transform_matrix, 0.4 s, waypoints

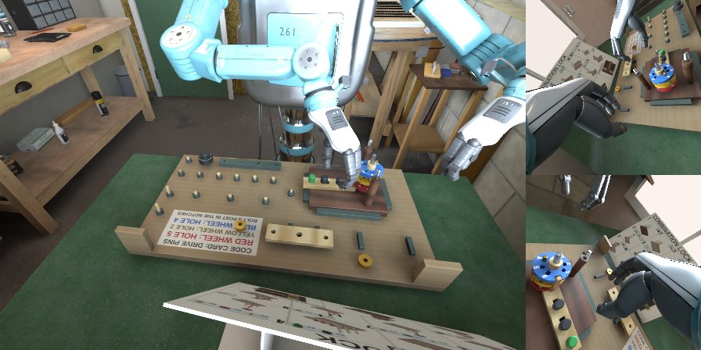R 491 91 937, 3 2 -100, 86 50 4, 52, tips 15 14 125, 24 80 126, 7 80 126. L 493 312 971, 0 0 -100, -64 77 0, 28, tips 15 -25 125, 24 -68 126, 6 -68 125. Base. Camera 925 5 1306, -74 -12 -66, -14 99 -3
right matrix: -0.503 0.864 0.032 0.491 0.864 0.503 0.022 0.091 0.003 0.039 -0.999 0.937; gripper: 0.052; thumb: 0.015 0.014 0.125; index: 0.024 0.080 0.126; middle: 0.007 0.080 0.126
left matrix: -0.770 -0.638 -0.003 0.493 -0.638 0.770 0.003 0.312 0.000 0.004 -1.000 0.971; gripper: 0.028; thumb: 0.015 -0.025 0.125; index: 0.024 -0.068 0.126; middle: 0.006 -0.068 0.125
base: 0.000 0.000 0.000

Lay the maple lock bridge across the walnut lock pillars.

right matrix: -0.050 0.999 0.019 0.573 0.999 0.050 0.001 0.032 0.000 0.019 -1.000 0.877; middle: 0.006 0.080 0.126
left gripper: 0.027
